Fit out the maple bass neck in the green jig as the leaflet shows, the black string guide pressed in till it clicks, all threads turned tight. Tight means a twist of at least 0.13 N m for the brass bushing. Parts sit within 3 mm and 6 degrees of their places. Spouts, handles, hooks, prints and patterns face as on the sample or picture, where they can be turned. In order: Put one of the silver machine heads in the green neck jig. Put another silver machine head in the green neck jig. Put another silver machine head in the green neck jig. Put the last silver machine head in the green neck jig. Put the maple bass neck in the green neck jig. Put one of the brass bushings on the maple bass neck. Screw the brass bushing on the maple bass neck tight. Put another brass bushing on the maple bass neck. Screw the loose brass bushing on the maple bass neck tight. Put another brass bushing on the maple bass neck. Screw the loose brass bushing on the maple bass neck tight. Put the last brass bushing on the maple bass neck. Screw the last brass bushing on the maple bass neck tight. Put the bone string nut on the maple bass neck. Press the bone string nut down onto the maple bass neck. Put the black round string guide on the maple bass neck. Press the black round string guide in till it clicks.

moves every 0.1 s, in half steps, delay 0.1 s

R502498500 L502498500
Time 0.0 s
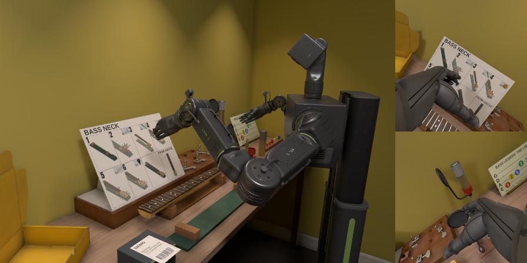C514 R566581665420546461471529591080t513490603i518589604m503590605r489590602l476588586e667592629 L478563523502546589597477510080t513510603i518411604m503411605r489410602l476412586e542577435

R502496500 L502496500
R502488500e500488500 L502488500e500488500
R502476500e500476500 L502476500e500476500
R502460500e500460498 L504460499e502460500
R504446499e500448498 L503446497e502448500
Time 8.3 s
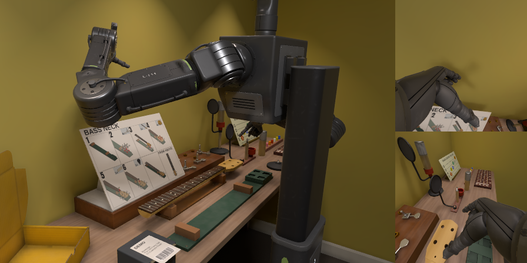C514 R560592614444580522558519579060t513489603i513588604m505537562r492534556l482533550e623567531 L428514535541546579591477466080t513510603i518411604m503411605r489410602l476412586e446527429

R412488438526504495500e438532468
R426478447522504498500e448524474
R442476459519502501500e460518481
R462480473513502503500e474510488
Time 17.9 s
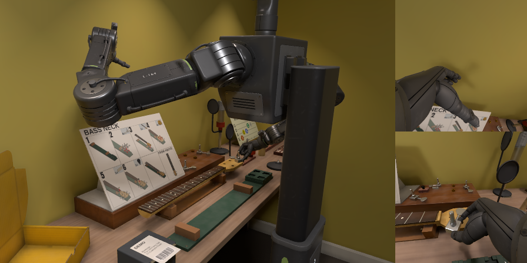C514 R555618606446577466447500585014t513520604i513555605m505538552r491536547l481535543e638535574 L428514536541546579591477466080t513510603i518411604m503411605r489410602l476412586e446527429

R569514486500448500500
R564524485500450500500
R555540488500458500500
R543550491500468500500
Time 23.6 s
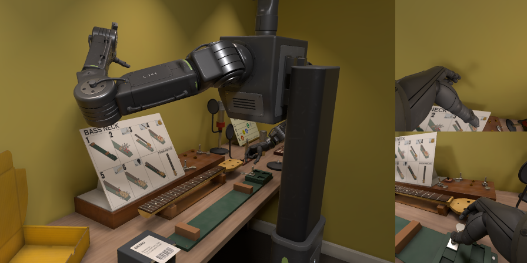C514 R567621604465576445416501554018t513518604i513561605m505537562r491534555l482533550e633531585 L428514536541546579591477466080t513510603i518411604m503411605r489410602l476412586e446527429

R366466549500508500500
R364470549502508500500r499500500
R363474552502508500500
R363476552502508500500e423538536
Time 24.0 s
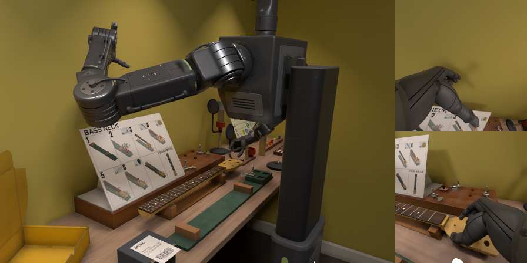C514 R546615612463575446418501557021t513516604i513563605m505536563r492534555l482533550e624531593 L428514536541546579591477466080t513510603i518411604m503411605r489410602l476412586e446527429

R361482552502508500500
R358484551502508500500
R356488551504508501500
R356490551504508501500
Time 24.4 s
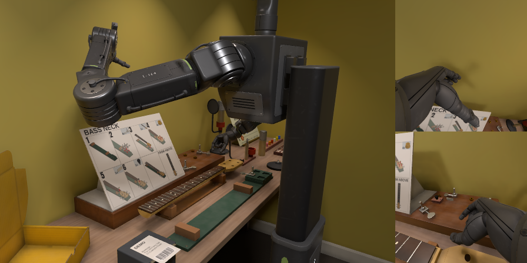C514 R528613619462576447420501560021t513516604i513563605m505536563r491534555l482533550e612537598 L428514536541546579591477466080t513510603i518411604m503411605r489410602l476412586e446527429

R356494551504508501500
R356496551502508500500
R362498550502508500500
R371500546
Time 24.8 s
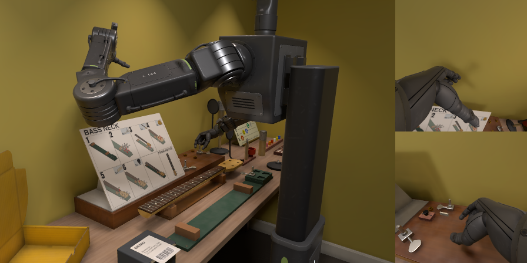C514 R503612628459576449422501563021t513516604i513563605m505536563r491534555l482533550e595543602 L428514536541546579591477466080t513510603i518411604m503411605r489410602l476412586e446527428

R394500538504506499500
R420500527
R452498514
R475498506
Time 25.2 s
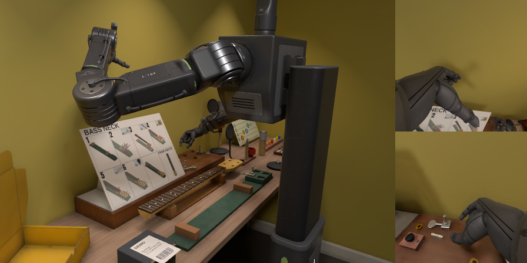C514 R485612635458576451424501565021t513516604i513563605m505536563r491534555l482533550e576547602 L428514536541546579591477466080t513510603i518411604m503411605r489410602l476412586e446527428

R492498502
hold
R502498500500502500500
hold
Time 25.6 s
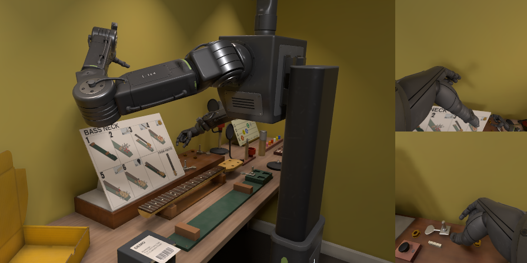C514 R482612636458577452425500566021t513516604i513563605m505536563r491534555l482533550e572547602 L428514535541546579591477466080t513510603i518411604m503411605r489410602l476412586e446527428

hold
hold
R494512491
R485524483
R473540476500498500500
